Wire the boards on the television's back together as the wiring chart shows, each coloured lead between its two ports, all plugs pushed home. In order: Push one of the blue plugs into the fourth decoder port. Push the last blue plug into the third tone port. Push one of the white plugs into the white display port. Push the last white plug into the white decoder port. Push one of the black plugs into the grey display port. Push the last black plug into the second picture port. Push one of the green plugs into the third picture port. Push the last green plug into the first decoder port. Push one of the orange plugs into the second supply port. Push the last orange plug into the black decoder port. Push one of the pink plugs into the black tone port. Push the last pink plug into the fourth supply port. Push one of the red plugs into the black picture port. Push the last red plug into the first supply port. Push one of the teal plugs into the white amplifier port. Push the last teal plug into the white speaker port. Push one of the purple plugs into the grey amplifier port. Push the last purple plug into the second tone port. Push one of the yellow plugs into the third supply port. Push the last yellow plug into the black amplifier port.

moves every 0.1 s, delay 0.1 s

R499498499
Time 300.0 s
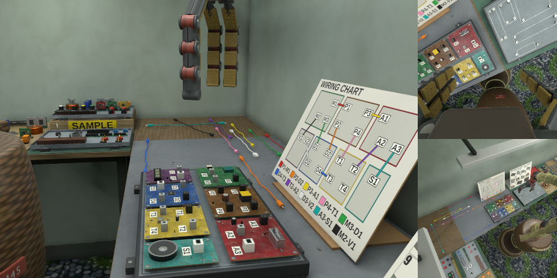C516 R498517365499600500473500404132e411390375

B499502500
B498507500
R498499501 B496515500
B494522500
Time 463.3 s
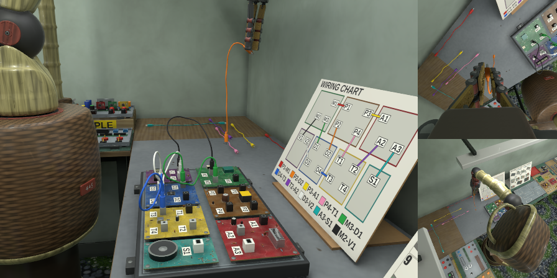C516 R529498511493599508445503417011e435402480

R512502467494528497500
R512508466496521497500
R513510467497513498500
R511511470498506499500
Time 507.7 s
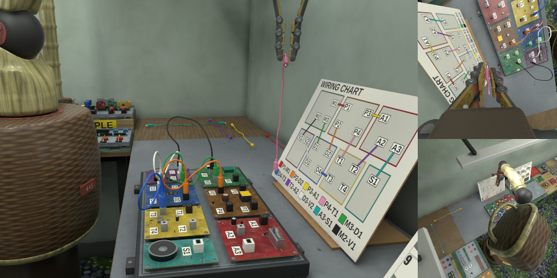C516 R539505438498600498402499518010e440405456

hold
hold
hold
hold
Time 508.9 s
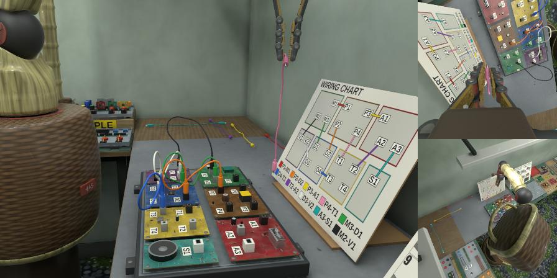C516 R539505438498600498402499518010e440405456

hold
hold
hold
hold
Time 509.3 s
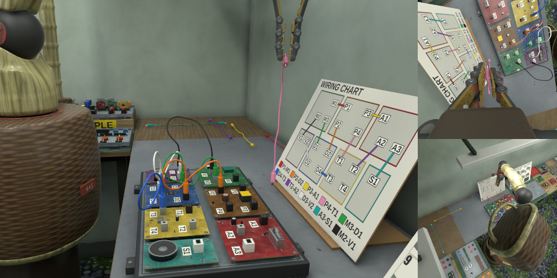C516 R539505438498600498402499518010e440405456

hold
hold
hold
hold
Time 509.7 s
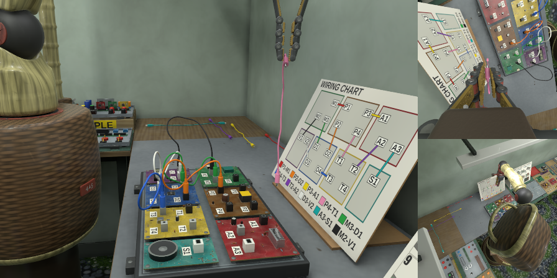C516 R539505438498600498402499518010e440405456

hold
hold
hold
hold
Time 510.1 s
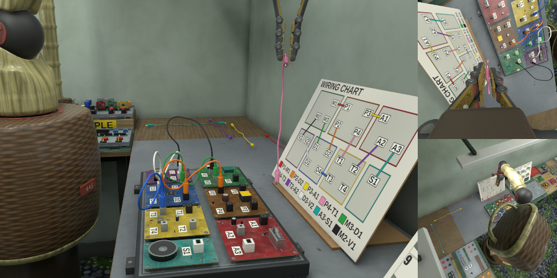C516 R539505438498600498402499518010e440405456

hold
hold
hold
hold
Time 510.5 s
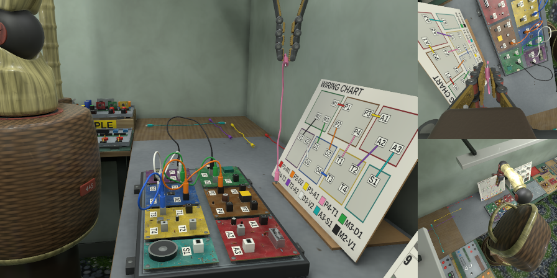C516 R539505438498600498402499518010e440405456

hold
hold
hold
hold
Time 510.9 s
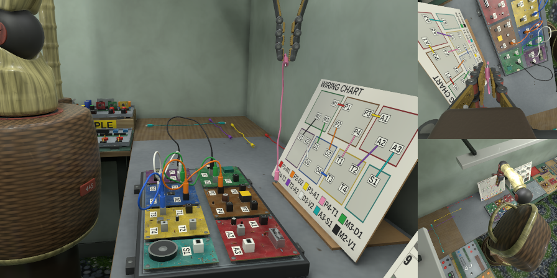C516 R539505438498600498402499518010e440405456

hold
hold
hold
hold
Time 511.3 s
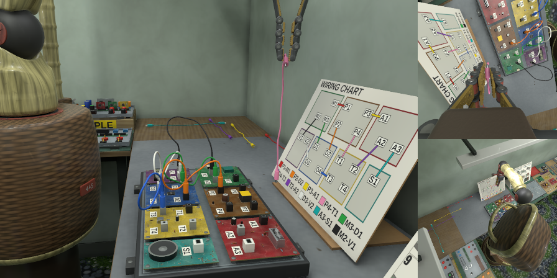C516 R539505438498600498402499518010e440405456

hold
hold
hold
hold
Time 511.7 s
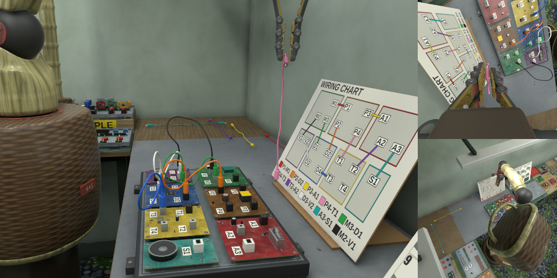C516 R539505438498600498402499518010e440405456

hold
hold
hold
hold
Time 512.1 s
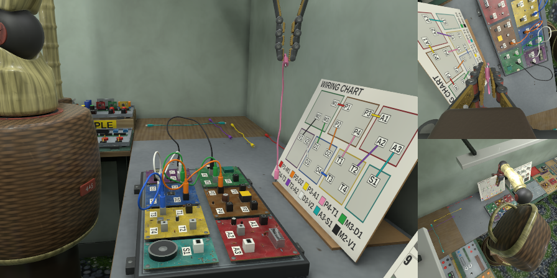C516 R539505438498600498402499518010e440405456

hold
R499500499
R499507496
R498515493
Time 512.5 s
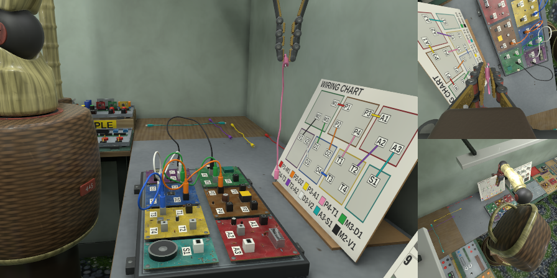C516 R539505438499600498402499518010e440405456

R492519488
R484518484500500499500
R474518479
R468520476501500500500
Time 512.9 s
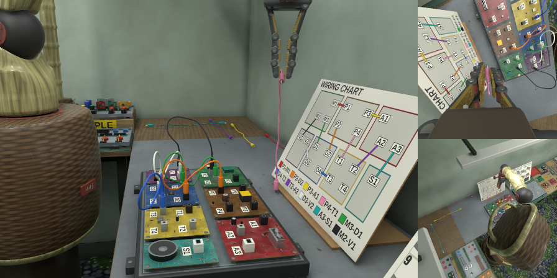C516 R535514432499600498402499518010e440406454

R465526475508499506500
R465532475515497511500
R468535476523497512500
R469534479528498510500
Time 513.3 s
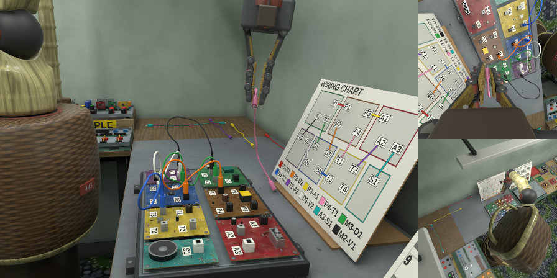C516 R520526422489598514402487514010e439408446

R469532481531500504500
R467530482532502499500
R467529482531504494500
R467530482529506490500
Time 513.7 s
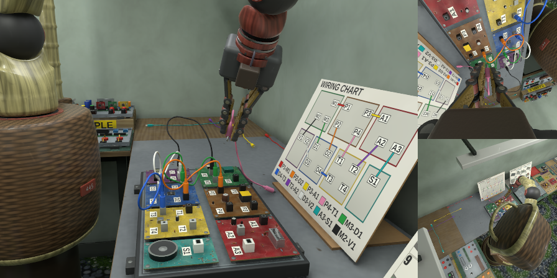C516 R507541413485581557403478506010e445421426

R466532484526509486500
R467533485523511484500
R470534488516509487500
R476534491509507491500
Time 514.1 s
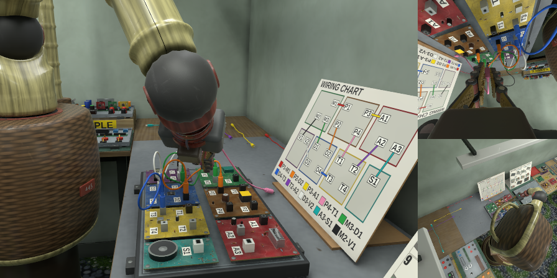C516 R493555406509555583401495515010e440437403

R485530496504504496500
R492522499
R497511500
hold
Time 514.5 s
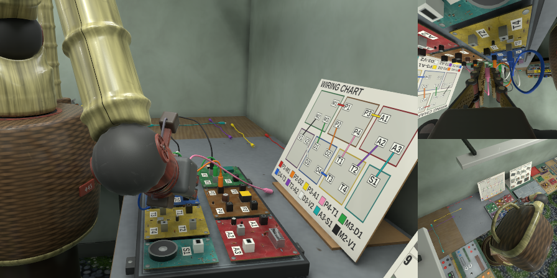C516 R488567404517548586402500519010e438448394

hold
R498498501
hold
hold
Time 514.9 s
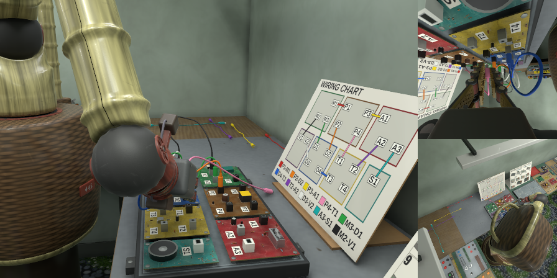C516 R487568404516549586402500519010e437449394

R501498502
R501498503
hold
hold
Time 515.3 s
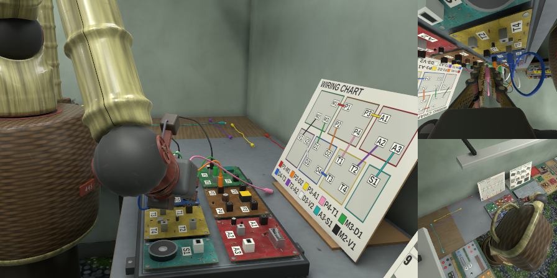C516 R488568404516549586402499519010e438449394

hold
hold
hold
hold
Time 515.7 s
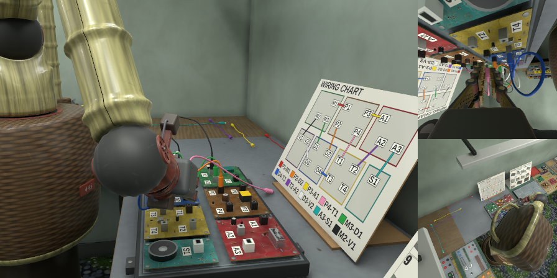C516 R488568404516549586402499519010e438449394

hold
hold
hold
hold
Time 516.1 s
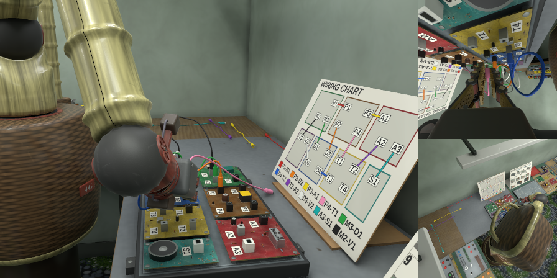C516 R488568404516549586402499519010e438449394

hold
hold
hold
hold
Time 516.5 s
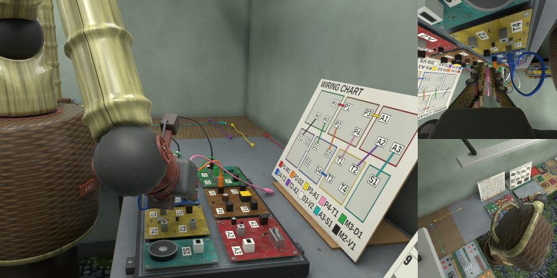C516 R488568404516549586402499519010e438449394

hold
hold
hold
R499498501500500499490
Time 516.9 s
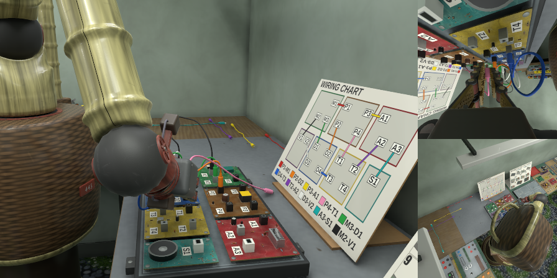C516 R488568404516549586402499519010e438449394

R499500502500500500500
R499502502
R499504502499500501500
R499504502499501501500
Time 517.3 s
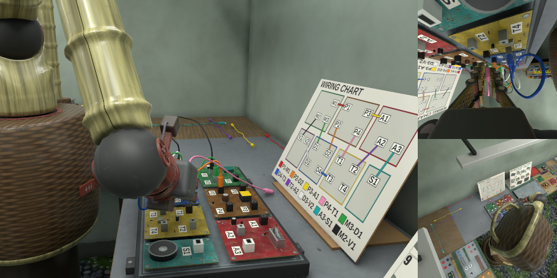C516 R488569404516549586402499519010e438449394

R499504503
R499503502
R500503501
R500503501
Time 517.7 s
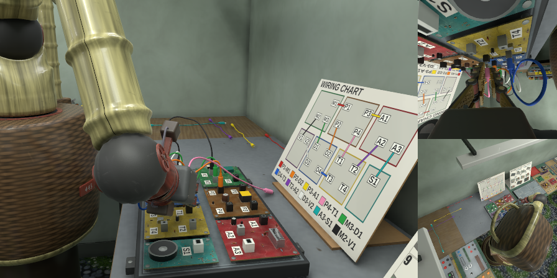C516 R488571405517550585402499520010e438450393

R499504501
R499504501
R499504501
R499505501
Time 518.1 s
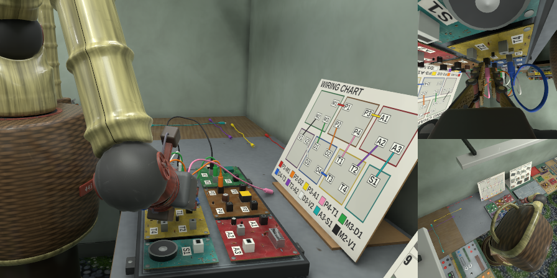C516 R488573405517549586402499520010e439452393

R499506501
R500507501
R500507502
hold
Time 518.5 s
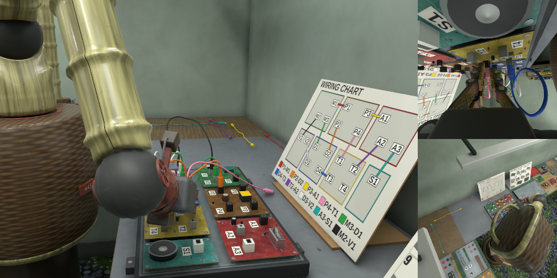C516 R487575404516548586402498520010e439454392

hold
hold
hold
R499501501
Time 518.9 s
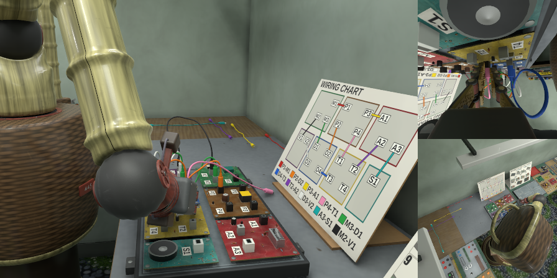C516 R487575404517548586402498520010e439454392

R499499501498500501512
R499498501
R499498501499500500500
hold
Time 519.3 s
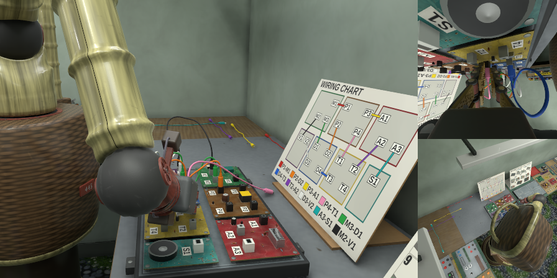C516 R488575404516550585402498520010e439453392

hold
hold
hold
hold
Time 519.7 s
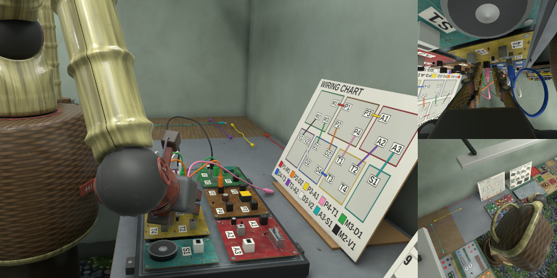C516 R487575404516550585402498520022e439453392

R499498500
R498493494
R497486487
R496474483
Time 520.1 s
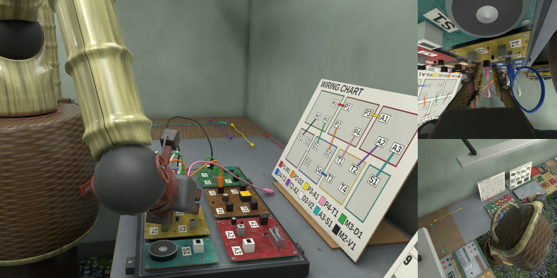C516 R487573402516550585402498520022e439453392

R495464482
R496450486
R498441493499499499500
R500437499496495496500
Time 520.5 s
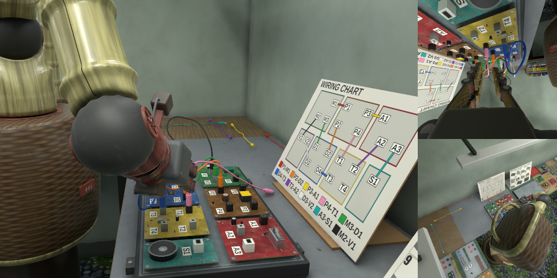C516 R486556395517550585402498520022e434444393

R504439504493490492500
R513448514491485488500
R523459523489482485500
R530475530489480484500
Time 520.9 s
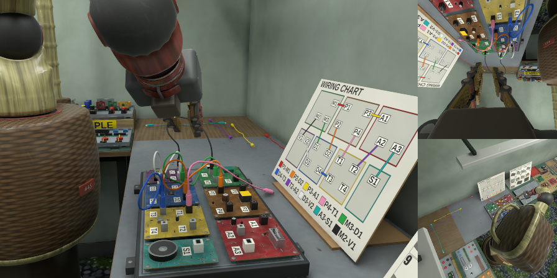C516 R490532398511558581401514503022e430426404

R533487533489479484500
R533494533489478483500
R532495533489478483500
R531496533489478483500
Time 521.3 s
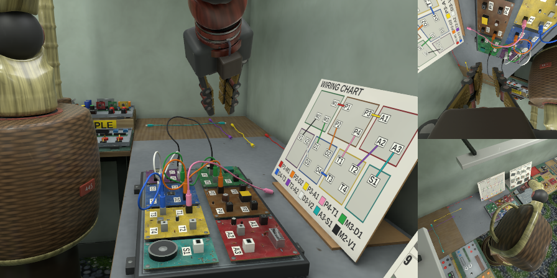C516 R504527412502570571412535468022e436420417

R531496532489477482500
R530497531490476482500
R530497531490476483500
R530498531491476484500
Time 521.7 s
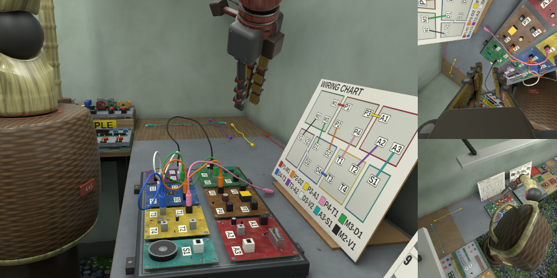C516 R518527426497580559441547434022e441417429

R530499531491476483500
R528506529491476484500
R525515527492476484500
R519528521492475484500
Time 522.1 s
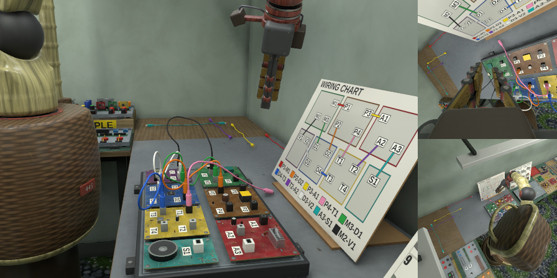C516 R531529439497588547482546413022e446417439

R511538513492475485500
R504546506492476486500
R500550501493478487500
R497555501495484490500
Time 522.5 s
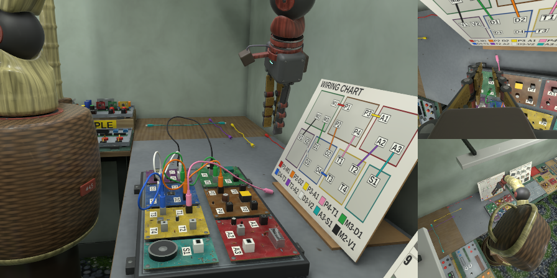C516 R537547444501593536525535410022e451422445

R497557502497491493500
R498553505498496496500
R499544507
R498533507
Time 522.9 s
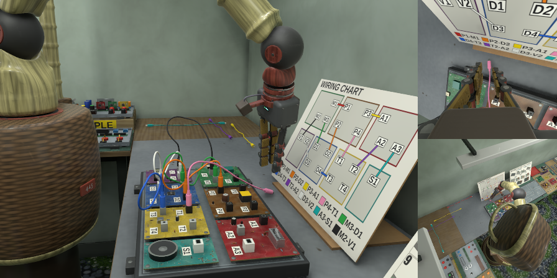C516 R536570447504594533540528413022e457432445

R498522505
R498510502
hold
hold
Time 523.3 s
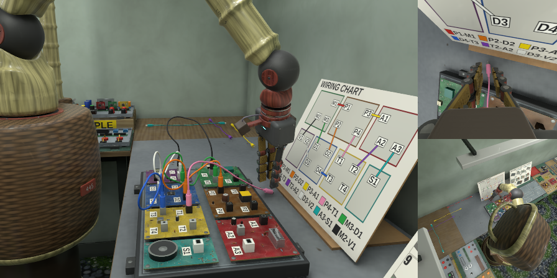C516 R536579449505594532540528413022e461438445

hold
hold
R499498498
R499498498
R499498498
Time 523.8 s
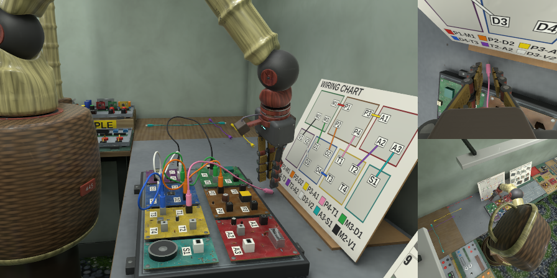C516 R536579448505594532539528412022e461438445

hold
hold
hold
R499501500501499500500
R498503500
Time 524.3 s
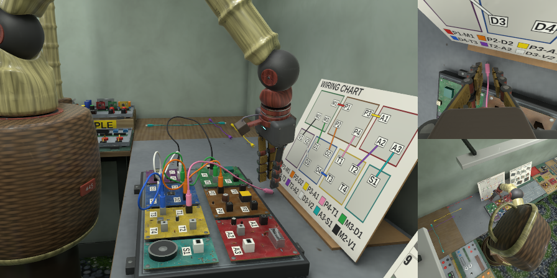C516 R536579448505594532539528412022e461438445

R498505501
R499505502
R499505503
R499506502
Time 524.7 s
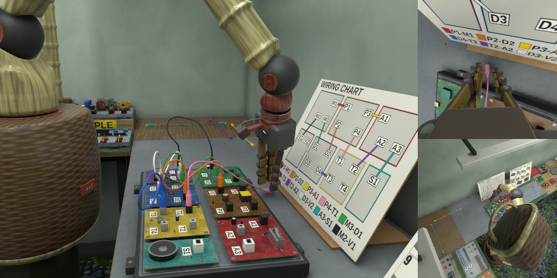C516 R536581449504594533540529413022e462440445

R499506502
R499505501
R499502501
hold
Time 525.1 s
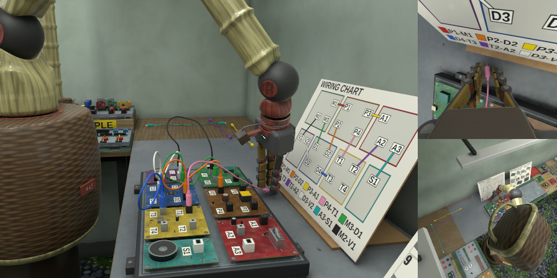C516 R536585450504594533540529413022e463442445

hold
R499498499500499500486
hold
hold
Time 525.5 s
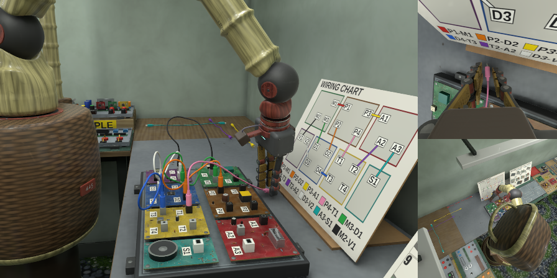C516 R536585450504594533541529413022e463442445

hold
hold
hold
hold
